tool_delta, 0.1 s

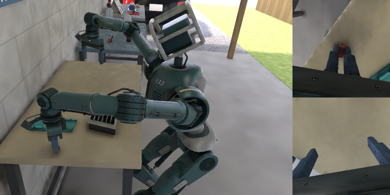R -251 473 1244, 0 100 0, -87 0 49, 104. L -297 630 713, 0 100 0, -45 0 89, 11. Base. Camera 656, 4 48 87, 100 -7 0

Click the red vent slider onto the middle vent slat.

R500500500 L499502465500500494489 B500500500
